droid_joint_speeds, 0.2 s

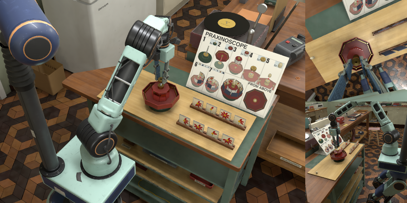R joints 22 31 38 95 -22 61 -149, 535 48 975, 0 -1 -100, -14 -99 1, 29. Torso joints 328. Base. Camera -506 -549 1996, 61 38 -70, 53 -85 0

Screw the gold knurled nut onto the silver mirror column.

[-0.02, 0.06, -0.03, 0.04, -0.04, -0.09, 0.03, 1.00, 0.000, 0.000, 0.000, 0.00]
